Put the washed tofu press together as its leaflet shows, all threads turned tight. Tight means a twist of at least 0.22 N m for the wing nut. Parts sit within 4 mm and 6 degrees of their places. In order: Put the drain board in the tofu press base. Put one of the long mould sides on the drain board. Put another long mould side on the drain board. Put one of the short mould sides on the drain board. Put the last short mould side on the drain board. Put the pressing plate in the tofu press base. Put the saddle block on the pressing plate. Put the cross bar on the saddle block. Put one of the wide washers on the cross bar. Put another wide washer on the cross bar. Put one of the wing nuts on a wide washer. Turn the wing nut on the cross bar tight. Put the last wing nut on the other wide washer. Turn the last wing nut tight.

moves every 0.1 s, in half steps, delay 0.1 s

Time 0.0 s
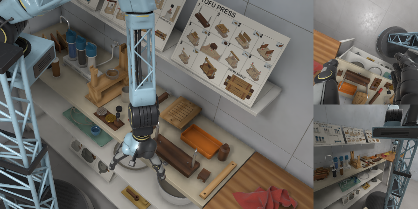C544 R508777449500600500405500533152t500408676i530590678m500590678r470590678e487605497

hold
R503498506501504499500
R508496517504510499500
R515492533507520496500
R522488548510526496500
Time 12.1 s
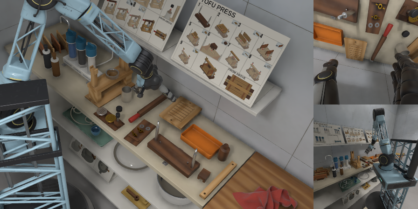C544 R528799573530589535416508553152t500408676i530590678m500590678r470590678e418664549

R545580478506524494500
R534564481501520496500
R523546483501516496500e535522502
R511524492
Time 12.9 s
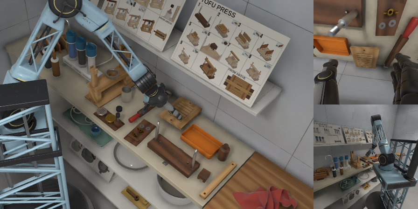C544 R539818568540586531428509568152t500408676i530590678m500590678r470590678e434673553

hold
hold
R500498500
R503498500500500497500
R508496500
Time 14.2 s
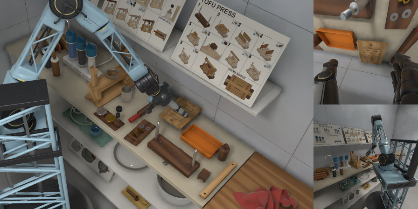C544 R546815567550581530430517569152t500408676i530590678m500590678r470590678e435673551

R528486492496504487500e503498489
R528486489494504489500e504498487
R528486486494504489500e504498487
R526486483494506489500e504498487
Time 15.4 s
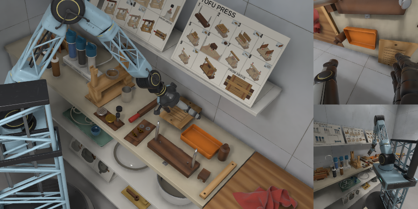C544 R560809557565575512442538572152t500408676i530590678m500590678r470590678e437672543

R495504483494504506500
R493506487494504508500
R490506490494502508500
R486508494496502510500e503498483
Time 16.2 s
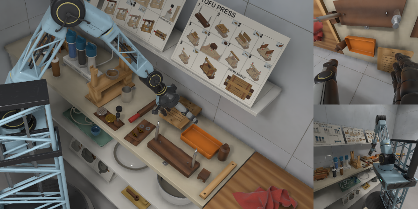C544 R556812553556583505440536572152t500408676i530590678m500590678r470590678e438671538

R483506511503496511500e503498486
R483504514503496511500e503498486
R483504514504496510500e502498487
R484502515504496510500e502500487
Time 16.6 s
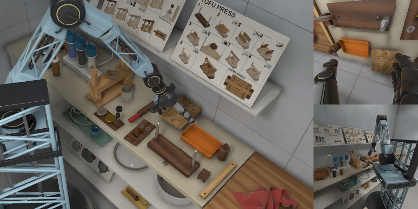C544 R552813556549587508436530571152t500408676i530590678m500590678r470590678e439670535

R486502514506496509500e500500489
R489500514504496507500e502500490
R490500513506496506500e502498490
R490498513504496504500
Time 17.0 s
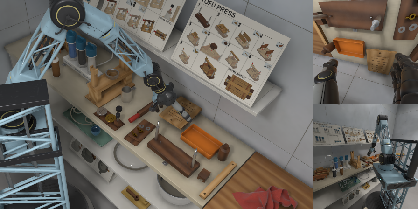C544 R549813559544589512433524570152t500408676i530590678m500590678r470590678e439670533

R491500511504496504500
R493500510503496503500
R497500506
R497500506501498501500
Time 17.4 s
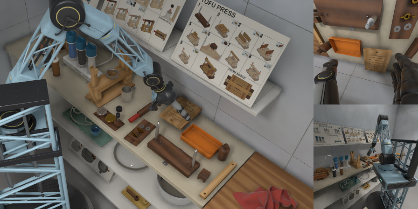C544 R548813561542590515430521568152t500408676i530590678m500590678r470590678e439670532

hold
hold
hold
hold
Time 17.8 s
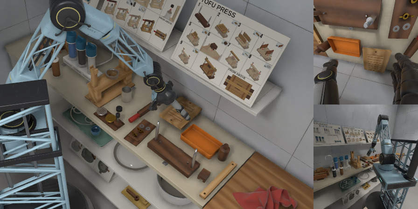C544 R547813561541590516430521568152t500408676i530590678m500590678r470590678e439670531

R500498497
Re496502507
R500498500
hold
Re493506501
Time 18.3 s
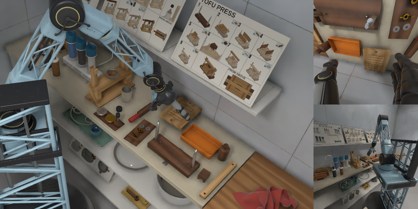C544 R547813561541590516430520568152t500408676i530590678m500590678r470590678e438670532

Re490510498
Re487514498
Re487512498
Re486514500
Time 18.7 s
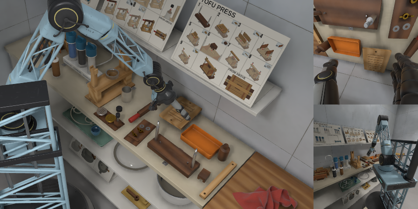C544 R547813561541590516430521568152t500408676i530590678m500590678r470590678e437672532

Re486516500
R500498500e483518500
Re482520498
Re482522498
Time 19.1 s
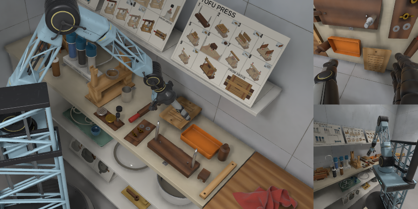C544 R547813561541590516430521568152t500408676i530590678m500590678r470590678e434675531

Re480524500
Re479526498
Re477528497
Re477530497
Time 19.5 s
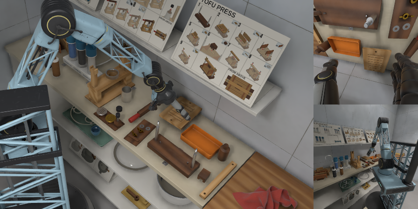C544 R547813561541590516430520568152t500408676i530590678m500590678r470590678e430680531

Re477530497
Re477532497
Re479534496
Re479536496
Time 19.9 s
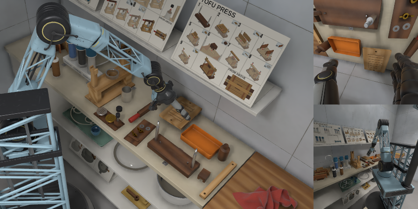C544 R547813561541590516430520568152t500408676i530590678m500590678r470590678e425686530

Re479536496
R500498500e479536496
Re482536496
Re482536496
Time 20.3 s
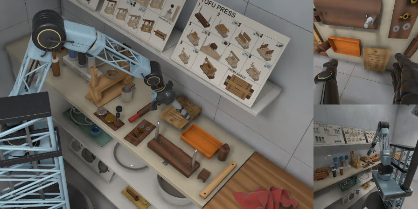C544 R547813561541590516430520568152t500408676i530590678m500590678r470590678e421693529

Re482536496
Re484538496
Re484538496
Re484538496
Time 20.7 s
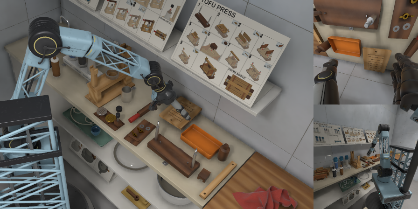C544 R547813561541590516430520568152t500408676i530590678m500590678r470590678e417700528

Re484538496
Re487540496
Re487540496
Re487540496
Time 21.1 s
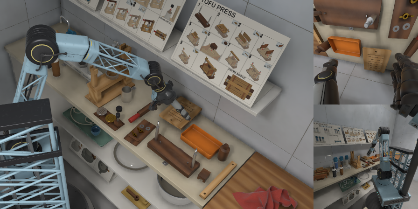C544 R547813561541590516430520568152t500408676i530590678m500590678r470590678e414708528

Re487540496
Re489542497
Re489542497
Re490542496
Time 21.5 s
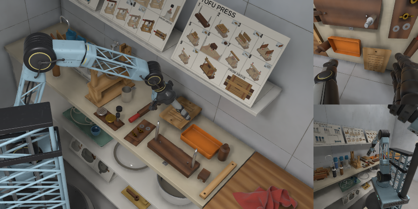C544 R547813561541590516430521568152t500408676i530590678m500590678r470590678e411716527

Re492542497
Re492542497
Re492542497
Re494542497
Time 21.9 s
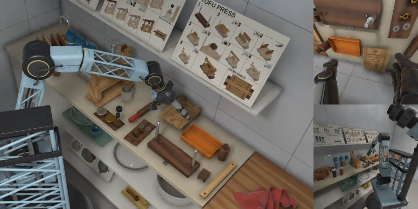C544 R547813561541590516430520568152t500408676i530590678m500590678r470590678e409724526

Re494542497
R501502499e496542499
Re496542499
Re496542499
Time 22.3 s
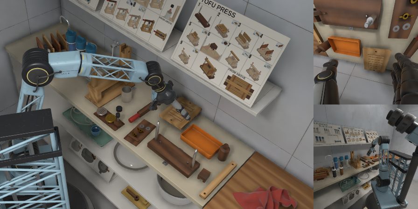C544 R547813561541590516430521568152t500408676i530590678m500590678r470590678e407733525

Re496542499
Re497536500
Re499530499
Re500526500
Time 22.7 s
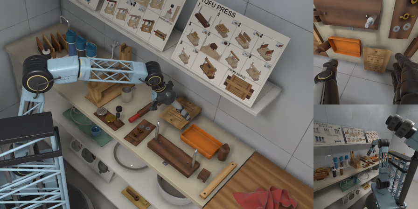C544 R547813561541590516430521568152t500408676i530590678m500590678r470590678e406741525

Re500524500
R500502503e500522500
Re500520500
hold
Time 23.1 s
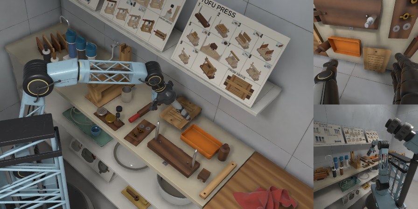C544 R547813561541590516430520568152t500408676i530590678m500590678r470590678e406746525

R500500500e500514500
Re500512500
hold
hold
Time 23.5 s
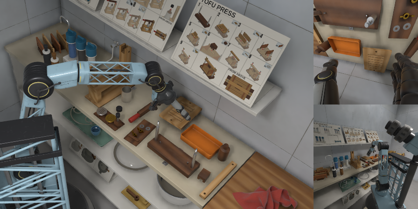C544 R547813561541590516430520568152t500408676i530590678m500590678r470590678e406749525

hold
hold
R506512514504500501500
R512526527508496503500
R521544547513494502500
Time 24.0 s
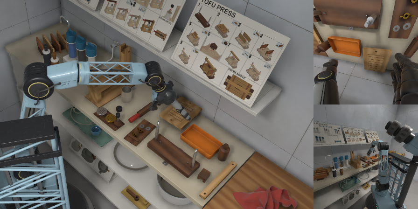C544 R547814562541590517430520568152t500408676i530590678m500590678r470590678e407749525

R526552558518492502500
R529558567520492503500
R531562565520492503500
R529560567518492502500
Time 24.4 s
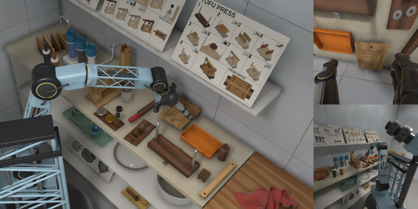C544 R552823573538588528426511566152t500408676i530590678m500590678r470590678e414751528

R529558561518492502500
R526546544
R521534530507496499500
R508516517504498499500
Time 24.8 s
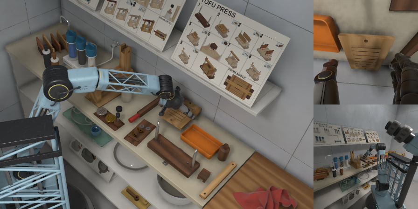C544 R558835585535585539423503564152t500408676i530590678m500590678r470590678e424755530

hold
hold
R500500500
hold
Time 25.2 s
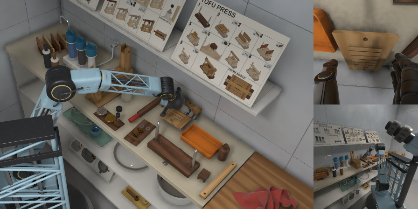C544 R560837587535584541422502563152t500408676i530590678m500590678r470590678e426756531

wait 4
R501502504496500504500
R504504507491500508500
R508506509486500511500
R508506509486500511500
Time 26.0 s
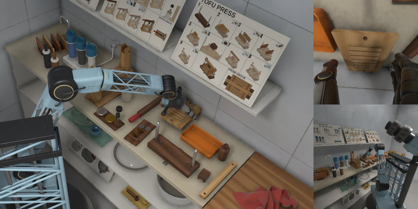C544 R560837588532587537422501563152t500408676i530590678m500590678r470590678e428757532

R508506509487500513500
R508508509487502513500
R510506507487502513500
R507506510486500511500
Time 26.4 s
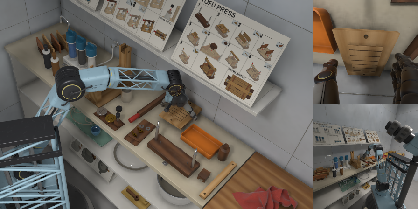C544 R562839589524593529423501563152t500408676i530590678m500590678r470590678e434760537

R507508510487500513500
R507508510487500513500
R508508509487500513500
R507508510487500510500
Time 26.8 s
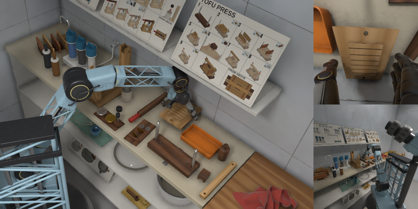C544 R563840591516597520422500563152t500408676i530590678m500590678r470590678e441765542

R507508507487500510500
R507510507487500510500
R507510507489500511500
R506508509490500510500
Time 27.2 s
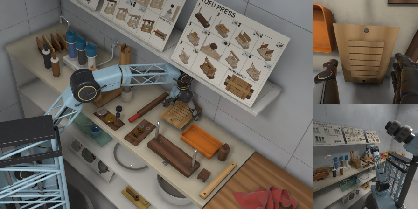C544 R564842592509599512422500563152t500408676i530590678m500590678r470590678e447771547

R504508507491500508500
R504508507491500508500
R504508504491500508500
R504508504493500507500
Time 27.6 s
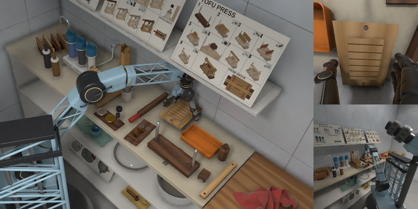C544 R565844594503600506422499563152t500408676i530590678m500590678r470590678e453777551

R504506504494500506500
R504506504496500504500
R501506501
hold
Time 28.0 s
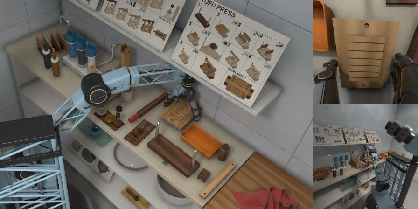C544 R566845594499600502422498563152t500408676i530590678m500590678r470590678e458782554

hold
Rt500501500i500499500m500499500r500499500
Rt500505500i500495500m500495500r500495500
Rt500508500i500492500m500492500r500492500
Rt500510500i500490500m500490500r500490500
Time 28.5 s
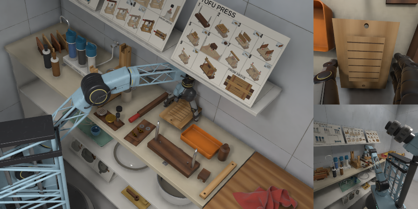C544 R566845594499600502422498563152t500411676i530587679m500587679r470587679e458782554

Rt500506500i500490500m500490500r500490500
Rt500500501i500502500m500502500r500502500
Rt500508504i500500502m500499502r500499502
Rt500520506i500495503m500495503r500495503
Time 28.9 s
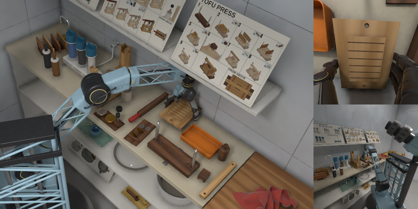C544 R566845594499600502422498563143t500414676i530581678m500581678r470581678e458782554

R500500500t500524505i500489503m500490503r500489503
Rt500522504i500488502m500488502r500488502
Rt500521503m500487502r500487502
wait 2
Rt500522504
R493494493
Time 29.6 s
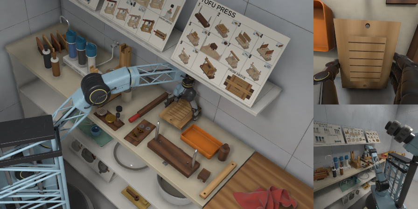C544 R566845594499600502422498563138t500418677i530580679m500580679r470580679e458782554

R480486480
R466480469501498496500
R452478463507496490500e425434467
R444482466514496486500
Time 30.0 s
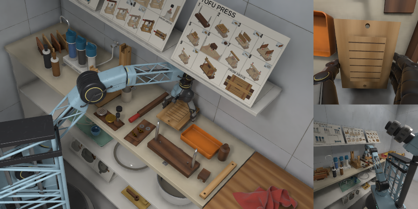C544 R562843590501600503422499562138t500418677i530580679m500580679r470580679e453777551

R442484467519496482500
R445484470521496479500
R451474467521500479500
R461458460523504480500
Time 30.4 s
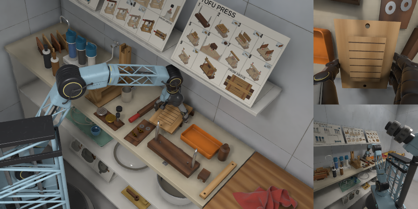C544 R551841584514598516420501560138t500418677i530580679m500580679r470580679e434762541

R481434457520510483500
R502416451514516489500
R522406451509524494500
R533404445507530499500
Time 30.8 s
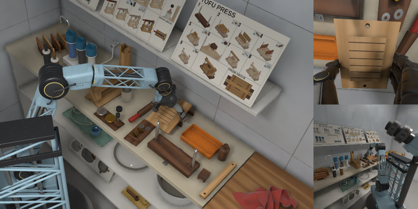C544 R548827575526593526426502567138t500418677i530580679m500580679r470580679e419754531

R540412441503536503500
R544422431501542504500
R543446427499550507500
R538468418497556508500
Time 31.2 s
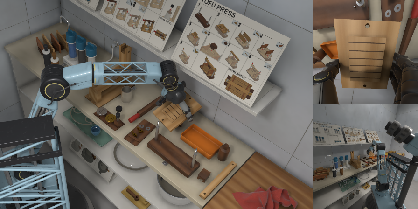C544 R557810563531593521446499584138t500418677i530580679m500580679r470580679e421754530

R529490418497560511500
R522504422497560511500
R515506427496558513500
R511504434497556514500
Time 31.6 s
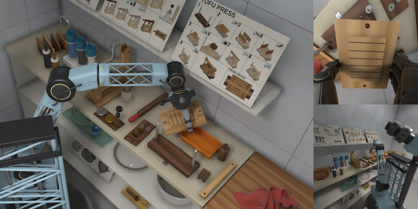C544 R562809546529595507485497599138t500418677i530580679m500580679r470580679e427757532

R505496436500556517500
R499488439501558518500
R492482441503558520500
R484480443505558520500
